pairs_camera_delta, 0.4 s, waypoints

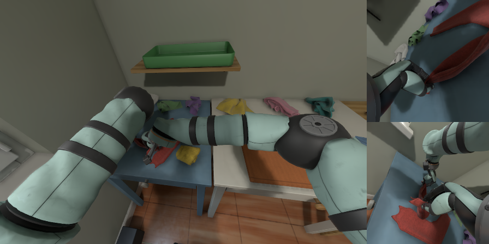R -129 106 502, 0 68 74, -75 -49 45, 0, tips 14 38 103, 19 48 105, 4 45 104. L -273 100 665, 8 73 68, -29 67 -68, 2, tips 12 -35 102, 14 -50 104, 3 -49 103. Base. Head 17 29. Camera 1257, -8 -73 -68

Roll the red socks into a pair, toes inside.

R: position x=+0 y=+0 z=+1 thumb thumb_x=+3 thumb_y=+25 thumb_z=-14 index index_x=-3 index_y=-18 index_z=-9 middle middle_x=+0 middle_y=-8 middle_z=-4 | L: position x=-1 y=+1 z=+2 rotation rx=-0.2 ry=-0.1 rz=+0.1 grip=-2 thumb thumb_x=+5 thumb_y=-24 thumb_z=-13 index index_x=+2 index_y=+19 index_z=-7 middle middle_x=+1 middle_y=+7 middle_z=-3 | base forward=+0 left=+0 turn_left=+0.0
